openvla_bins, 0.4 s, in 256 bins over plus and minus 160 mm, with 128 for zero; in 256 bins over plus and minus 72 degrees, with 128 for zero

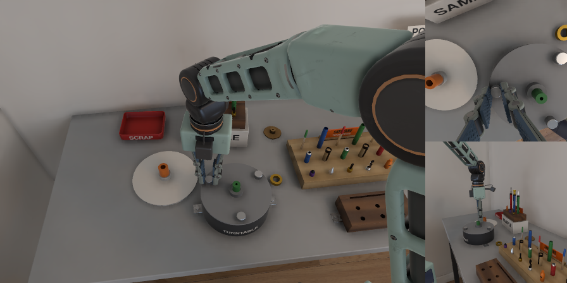R -9 81 730, 1 65 76, 99 9 -9, 19. Base. Camera 695, -2 -65 -76

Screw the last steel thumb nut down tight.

128 128 128 129 177 185 0 128 128 128
